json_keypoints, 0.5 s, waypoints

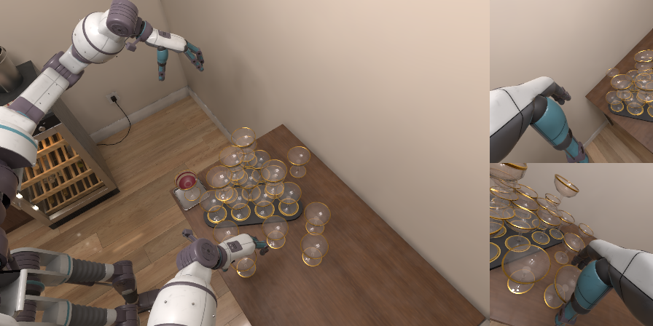R 634 -160 97, 1 0 -100, 98 20 0, 110, tips 22 -7 153, 30 123 155, 6 123 155. L 620 445 406, 0 0 -100, -100 0 0, 119, tips 21 13 152, 30 -130 154, 6 -130 154. Camera 644 -530 1123, 8 58 -81, 95 -29 -11
{"right": {"points": [633.0, -159.5, 217.4, 570.0, -172.7, 97.1, 697.2, -147.1, 97.7], "thumb": [21.7, -7.1, 153.4], "index": [29.6, 123.0, 154.7], "middle": [5.6, 123.1, 154.7]}, "left": {"points": [620.1, 445.2, 525.7, 550.4, 445.2, 405.8, 689.4, 445.2, 405.6], "thumb": [21.4, 13.5, 151.9], "index": [29.9, -129.6, 153.6], "middle": [5.8, -130.1, 154.5]}}

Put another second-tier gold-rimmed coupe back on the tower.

{"right": {"points": [633.0, -158.8, 217.1, 584.0, -168.5, 96.8, 683.9, -149.4, 97.5], "thumb": [20.9, 8.2, 153.6], "index": [29.6, 107.4, 154.8], "middle": [5.6, 108.1, 154.7]}, "left": {"points": [620.2, 444.9, 525.6, 550.6, 444.9, 405.6, 689.6, 444.9, 405.5]}}
